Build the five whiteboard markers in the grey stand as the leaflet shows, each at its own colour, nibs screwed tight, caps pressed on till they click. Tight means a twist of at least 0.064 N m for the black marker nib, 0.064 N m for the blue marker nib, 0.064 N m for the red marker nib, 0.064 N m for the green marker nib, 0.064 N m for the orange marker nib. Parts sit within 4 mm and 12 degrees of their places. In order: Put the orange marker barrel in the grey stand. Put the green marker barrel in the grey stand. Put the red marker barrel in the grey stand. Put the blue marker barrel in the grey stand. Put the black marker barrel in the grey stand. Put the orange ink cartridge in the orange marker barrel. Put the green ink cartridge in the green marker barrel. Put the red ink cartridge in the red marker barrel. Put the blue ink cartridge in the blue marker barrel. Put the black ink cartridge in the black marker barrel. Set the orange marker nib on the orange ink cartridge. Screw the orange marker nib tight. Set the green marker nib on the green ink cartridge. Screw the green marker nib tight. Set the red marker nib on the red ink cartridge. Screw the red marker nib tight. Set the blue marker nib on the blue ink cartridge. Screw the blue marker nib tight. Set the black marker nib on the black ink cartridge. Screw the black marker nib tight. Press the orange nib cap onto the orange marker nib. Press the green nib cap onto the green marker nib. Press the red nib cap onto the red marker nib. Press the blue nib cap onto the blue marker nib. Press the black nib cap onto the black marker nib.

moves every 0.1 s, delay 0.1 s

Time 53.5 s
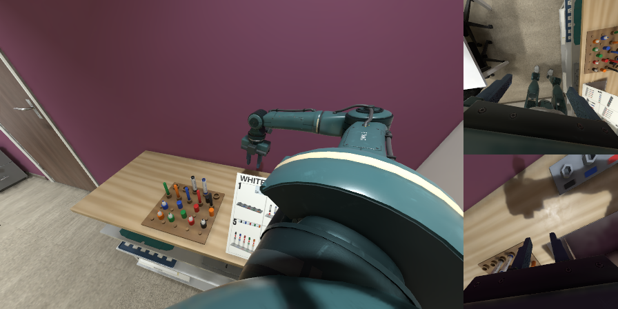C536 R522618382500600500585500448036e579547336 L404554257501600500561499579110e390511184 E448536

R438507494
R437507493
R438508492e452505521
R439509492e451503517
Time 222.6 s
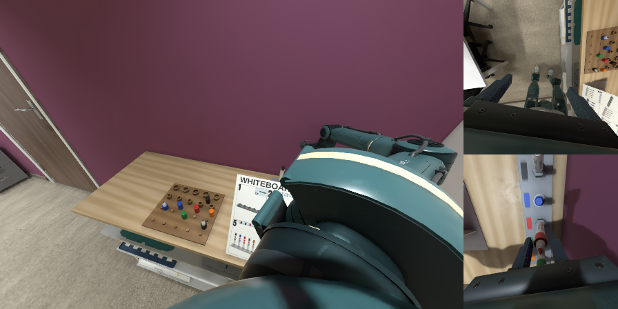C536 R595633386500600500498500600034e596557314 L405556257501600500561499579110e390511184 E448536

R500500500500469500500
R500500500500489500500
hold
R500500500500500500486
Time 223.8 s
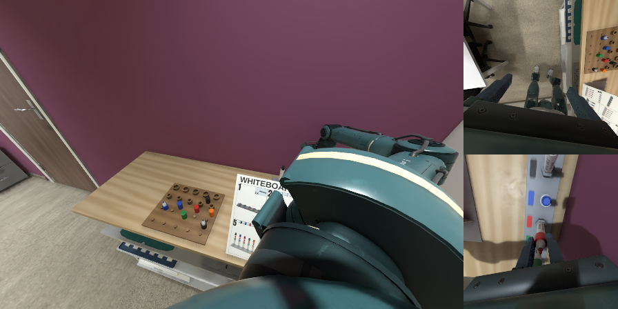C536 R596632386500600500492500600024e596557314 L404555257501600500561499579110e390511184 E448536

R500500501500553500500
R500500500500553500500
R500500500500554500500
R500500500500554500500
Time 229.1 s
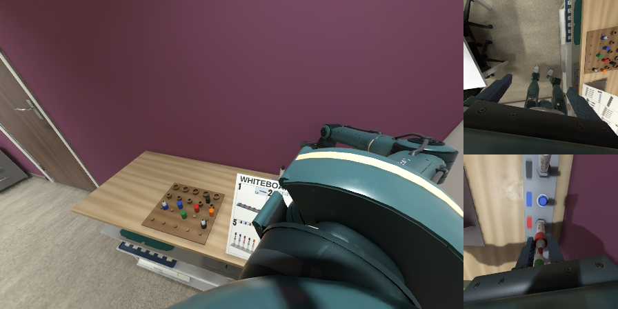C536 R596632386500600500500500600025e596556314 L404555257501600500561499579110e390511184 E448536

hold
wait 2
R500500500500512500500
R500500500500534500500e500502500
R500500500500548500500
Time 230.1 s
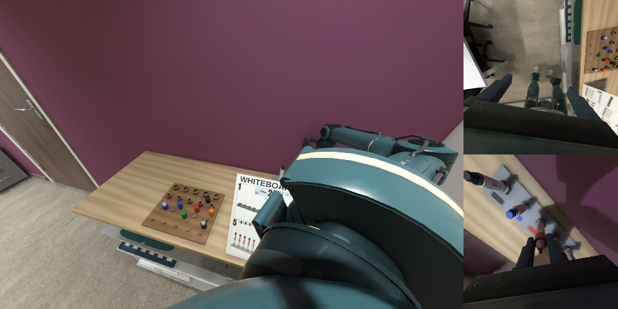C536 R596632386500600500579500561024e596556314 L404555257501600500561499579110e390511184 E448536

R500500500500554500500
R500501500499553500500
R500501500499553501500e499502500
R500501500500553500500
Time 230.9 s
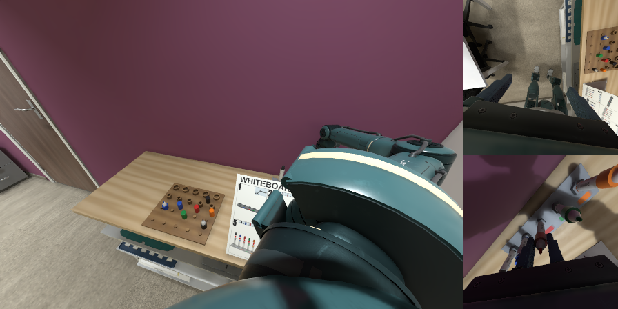C536 R596633386500600500558500419024e596557314 L405555257501600500561499579110e390511184 E448536

R500501500500553500500
R500501500499553500500
R500500500499554501500e500503499
R500500500500542501500
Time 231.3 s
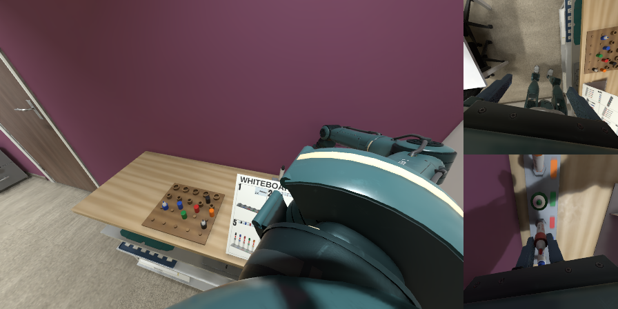C536 R595633386500600500482500402025e596557314 L404555257501600500561499579110e390511184 E448536

R500500500500522500500
hold
R500500500500501500500
hold
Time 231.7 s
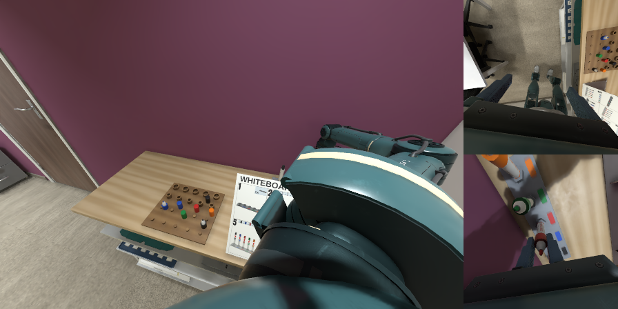C536 R596632386500600500454500411024e596557314 L404555257501600500561499579110e390511184 E448536

hold
R500500500500500500515
hold
hold
hold
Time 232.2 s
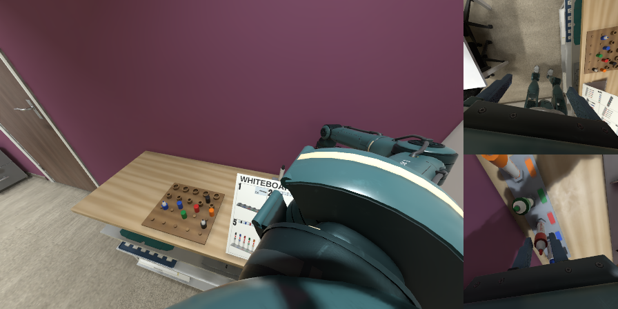C536 R596632386500600500454500411038e596557313 L404555257501600500561499579110e390511184 E448536

hold
hold
R500495500
R500487500
R499472500
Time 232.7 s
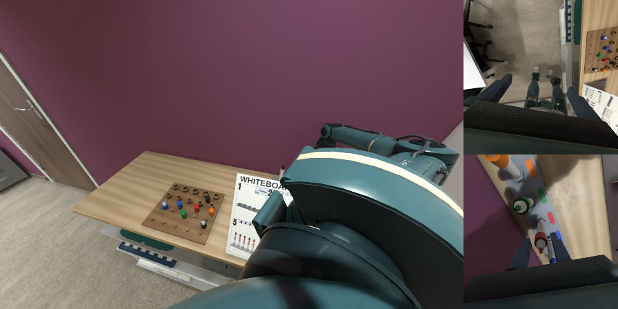C536 R595631386500600500454500411039e596557313 L404555257501600500561499579110e390511184 E448536

R498455500
R489447498500496500500
R474448496500490500500e503492495
R458462494500484500500e500497501
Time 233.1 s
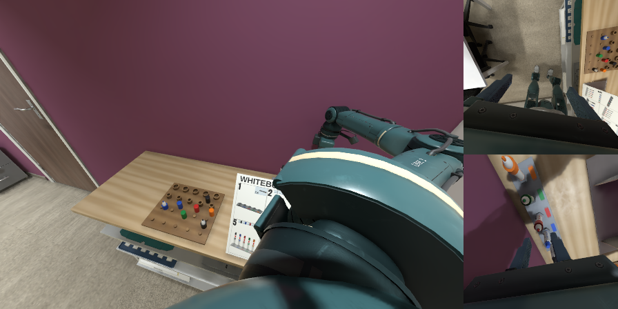C536 R592611386500600500458500409039e598553311 L404555257501600500561499579110e390511184 E448536

R445484493499479500500
R437502492499476500500
R435511491500475500500
R435514491500475500500
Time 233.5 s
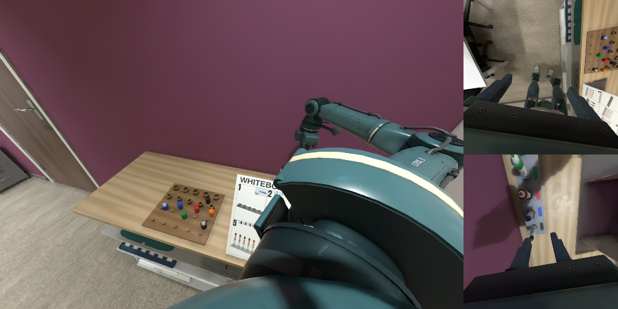C536 R572606383500600500484500401039e598552312 L405556257501600500561499579110e389511184 E448536

R436515491500476500500
R436515492500476501500e482500527
R437515492499476501500
R437515491500476501500
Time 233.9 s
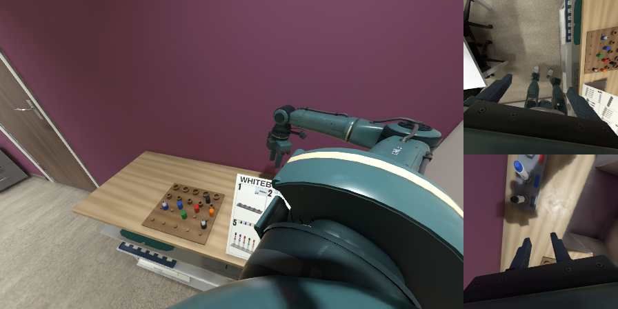C536 R540613379500600500525500403039e592550321 L404555257501600500561499579110e390511184 E448536

R437515491500476500500
R437515491500476500500
R436515491500476501500
R437515490500476501500
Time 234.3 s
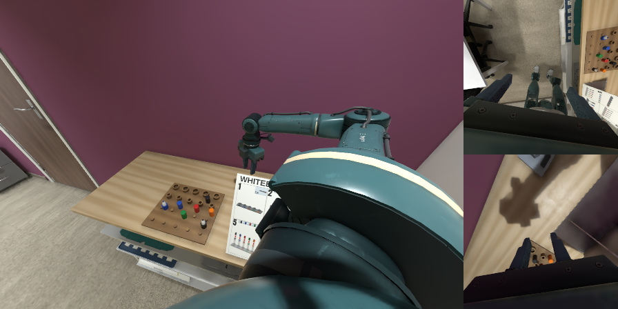C536 R516618375501600500554500416039e579549336 L404555257501600500561499579110e390511184 E448536

R438514490500476500500e451497530
R437514489500476500500e447496526
R437514489501476501500e444499521
R438515489501476501500e442503516
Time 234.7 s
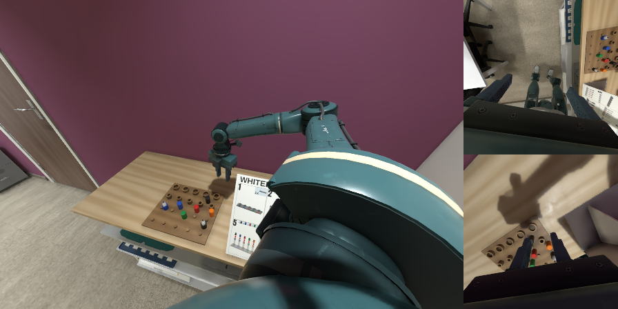C536 R489625370501600500581499441039e557548349 L405555257500600500561499579110e390511184 E448536

R438515488500476501500
R437515487500476501500
R438515487500476500500
R438514488500476500500
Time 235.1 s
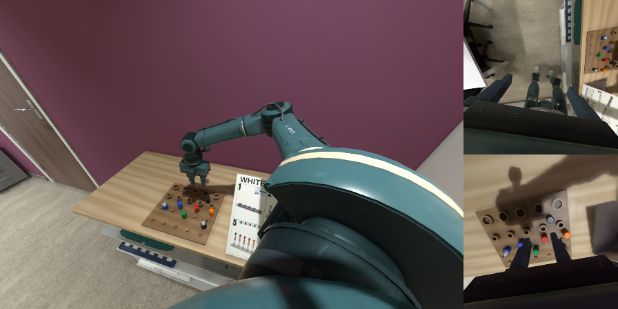C536 R458633364500600500598500479039e531550354 L404555257501600500561499579110e390511184 E448536

R438514488501476501500e439512489
R439516488501477501500e439513483
R443519488501478501500
R456520491500483501500
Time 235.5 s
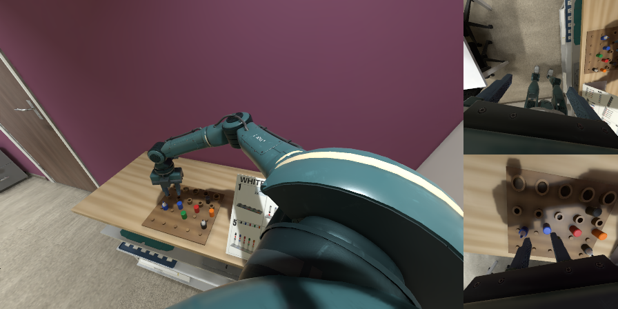C536 R432640359500600500599500514039e504556349 L404555257501600500561499579110e390511184 E448536

R476519496500491500500
R491514500501496500500
R498507502
hold
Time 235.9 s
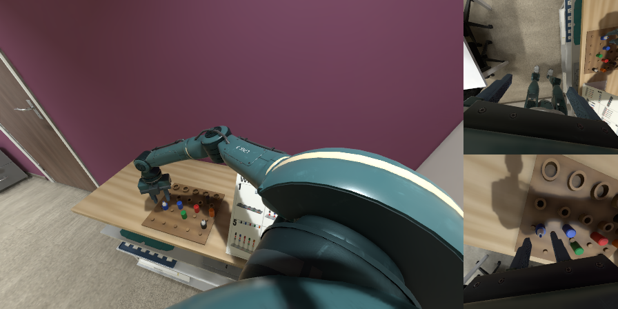C536 R422647356501600500596499527039e490563341 L404555257501600500561499579110e390511184 E448536

hold
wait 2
R500505501
R500512501
R500519500
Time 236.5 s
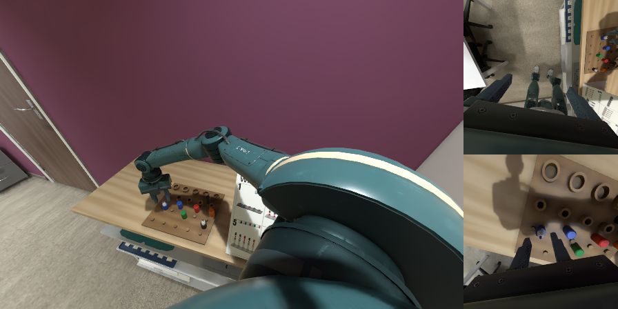C536 R422648357500600500596500527039e490564341 L404555257501600500561499579110e390511184 E448536

R500523500
R500521500
R500515500
R501507500
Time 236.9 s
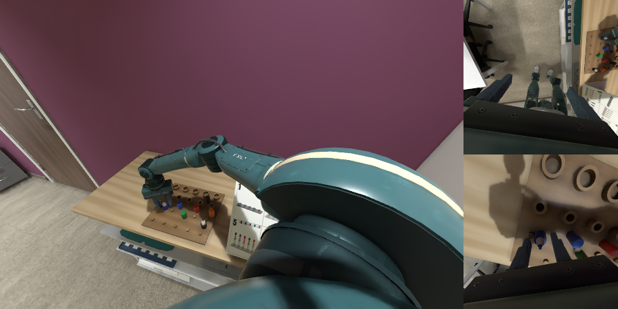C536 R422656357500600500596500527039e487570338 L404555257501600500561499579110e390511184 E448536

R500502500
hold
R500500500500500500481
hold
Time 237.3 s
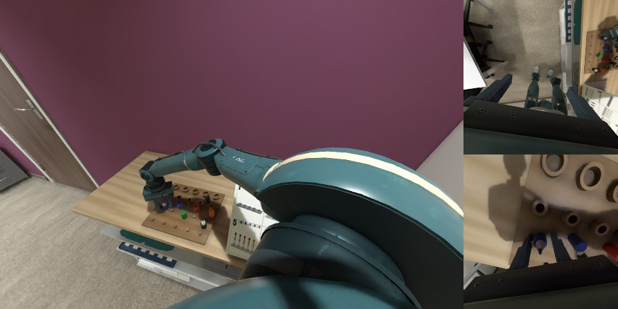C536 R422659357500600500596500527039e487571337 L404555257501600500561499579110e390511184 E448536

hold
R500500500
hold
R500500500500500500496
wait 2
R500491500500500500505
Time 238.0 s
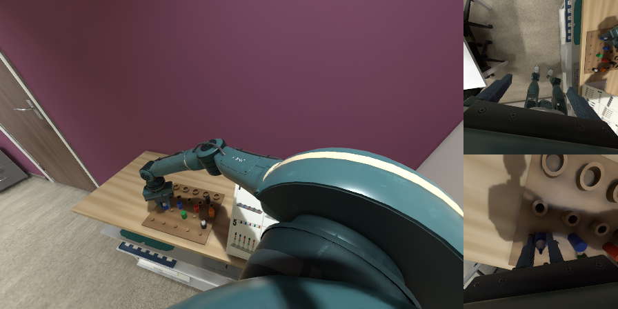C536 R422659357500600500596500527024e487571337 L404555257501600500561499579110e390511184 E448536

R502480501e507484510
R514465505500496500500e522473521
R528455509499491500500e538467528
R543451515499487500500e552467530
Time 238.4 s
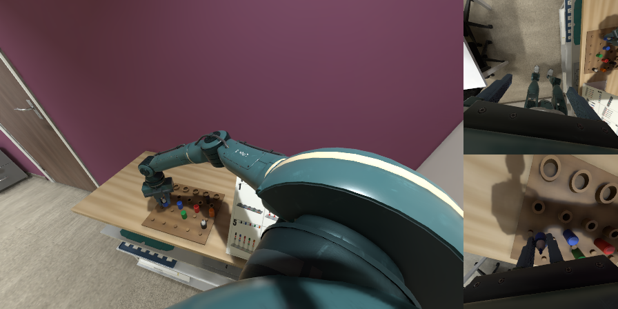C536 R425651358500600501596500529024e492565342 L405555257501600500561499579110e390511184 E448536

R555454518499483499500e562469525
R561455520500481499500e564472519
R561455521500481500500e564475511
R562457521499481499500
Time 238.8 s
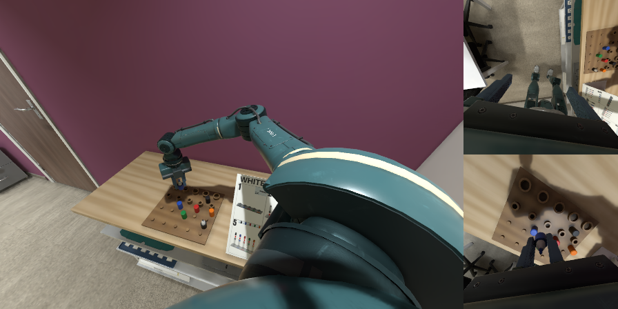C536 R443632364500600500588500548024e517550353 L404555257501600500561499579110e390512184 E448536

R562457522499481499500
R562462521500480499500
R562465521500480500500
R562471520500481500500
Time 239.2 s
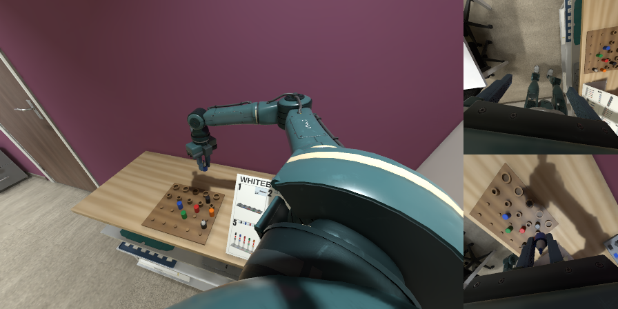C536 R472612374500600500568500573024e544544352 L404555257501600500561499579110e390511184 E448536

R563477519500481499500
R563485519500480499500
R563492517500480499500
R564499515500481499500
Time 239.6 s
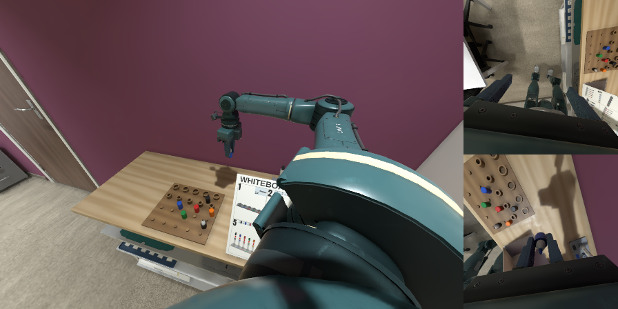C536 R499601383499600500545500589024e565545345 L404555257501600500561499579110e390511184 E448536

R564506513500481500500
R564513511501481500500
R564517509501481499500e528510474
R564520506500481499500e524511476
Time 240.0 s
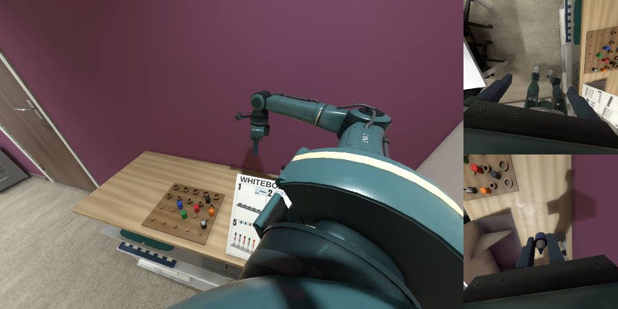C536 R527603389499600500517500598024e580549335 L404555257501600500561499579110e390511184 E448536

R564523504500481500500
R565524502501481500500
R565523501501481499500
R562521500501481499500
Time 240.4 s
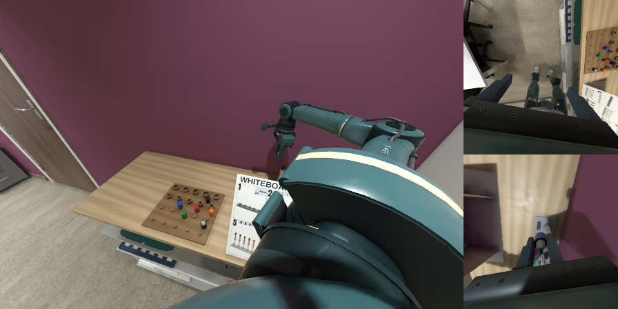C536 R555613391499600500489500599024e590553324 L404555257501600500561499579110e390511184 E448536

R556519501501483500500e509507486
R538518501500489500500
R518516500500494499500
R505509500
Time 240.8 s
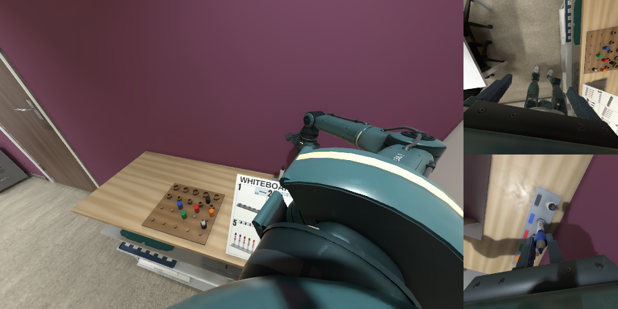C536 R576621391499600500468500595024e594555318 L404555257501600500561499579110e389511184 E448536

R501503500
hold
hold
R499500500
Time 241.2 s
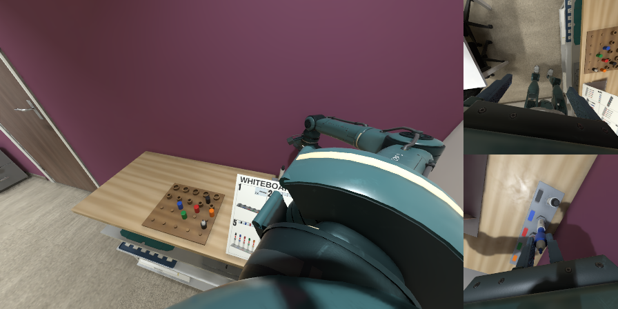C536 R579624391500600500464500593024e594555318 L404555257501600500561499579110e390511184 E448536

hold
hold
hold
R499504501500498500500
R497509501500497500500
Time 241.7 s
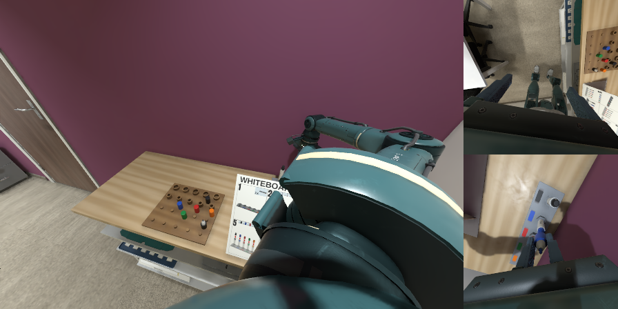C536 R579624391500600500464500593024e594555318 L404555257501600500561499579110e390511184 E448536

R498512500
R499512500
R500510500
R500508500500503500500
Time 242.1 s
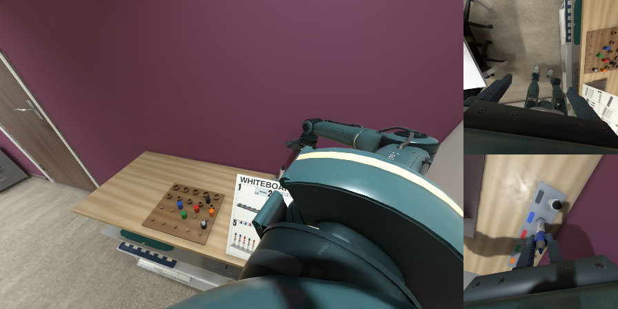C536 R578629391500600500462500592024e593555320 L404555257501600500561499579110e390511184 E448536

R500504500500522500500
R500501501500542501500
R500501501500552501500e500502500
R500501501500554500500
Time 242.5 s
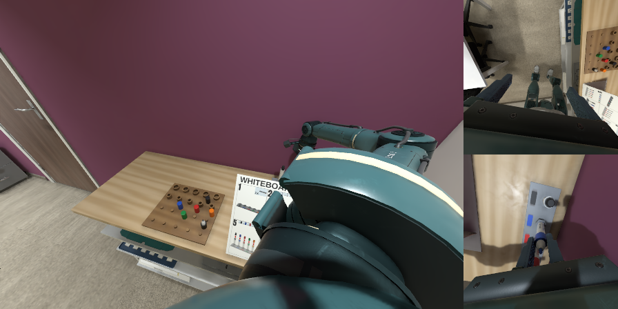C536 R578631391500600500493500600024e593555320 L404555257501600500561499579110e390511184 E448536

R500501500500554500500
R500501500500553500500e500501501
R500501500500553500500
R500501500499554501500
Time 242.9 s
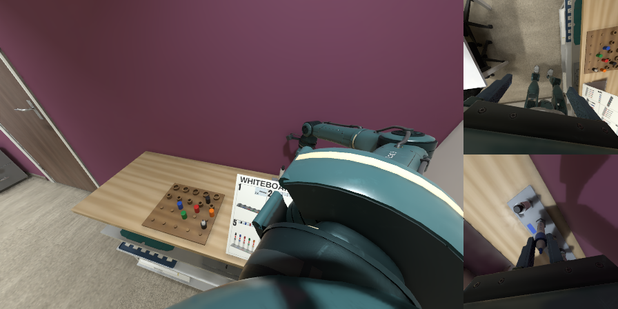C536 R578631391500600500567500574024e593555320 L404555257501600500561499579110e390511184 E448536

R500501500499554501500e500502499
R500501500499553501500
R500501500500553501500
R500501500500554500500
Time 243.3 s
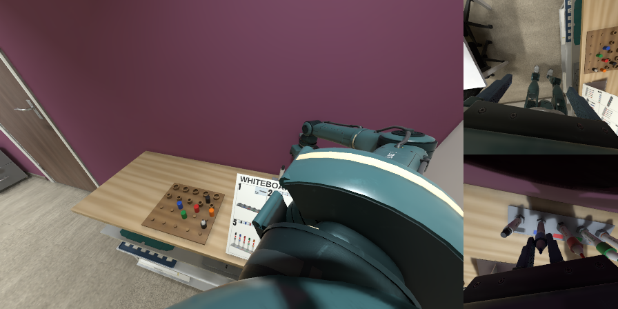C536 R579630391500600500600500503024e593555320 L404555257501600500561499579110e390511184 E448536

R500501500500554500500e500502500
R500501500500554501500
R500501500500554501500
R500501500500553501500
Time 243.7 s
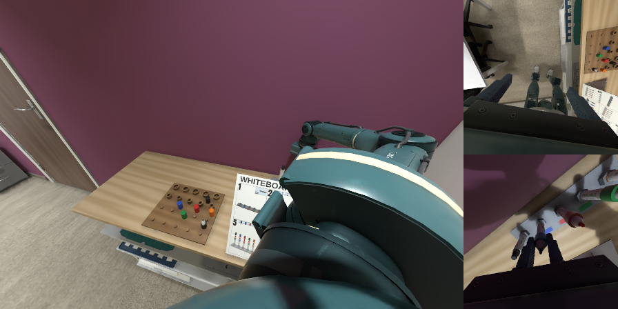C536 R579631391501600500571500430024e593555320 L405555257501600500561499579110e390511184 E448536

R500501500500553501500e500502501
R500501500500554501500
R500501500500554501500
R499501500499550500500e499502501
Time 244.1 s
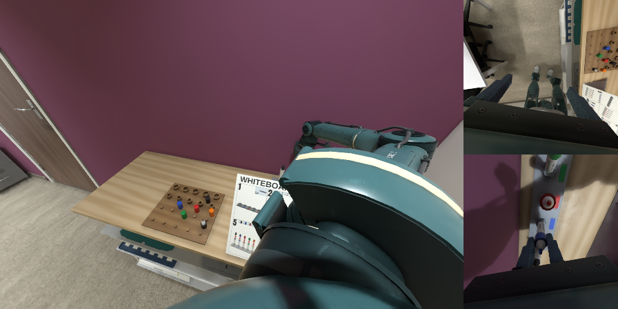C536 R579631391500600500499500400024e593555320 L404555257501600500561499579110e390511184 E448536

R499501500499531500500
hold
hold
R500501500500500501500
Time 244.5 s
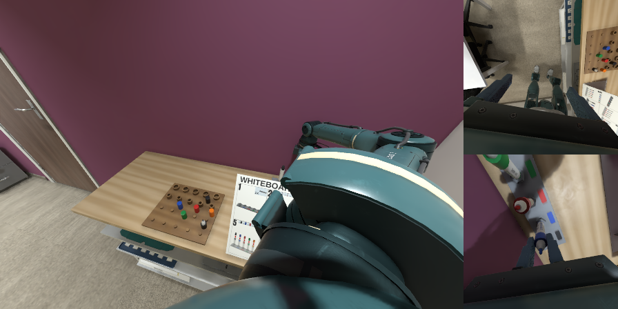C536 R579631391501600500453500412024e593555320 L404555257501600500561499579110e390511184 E448536

R500501500500500501510
hold
R500501500500500500500
hold
